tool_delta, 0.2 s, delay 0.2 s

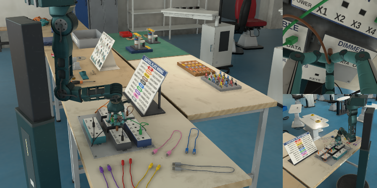R -134 842 1634, 2 100 1, 16 1 -99, 1, tips 0 -9 137, 9 5 137, -5 3 135. Base. Camera 1744, 0 37 93, 100 0 0

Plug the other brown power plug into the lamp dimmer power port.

R498499507499497500499t500513490i482490485m514492487 B500500500
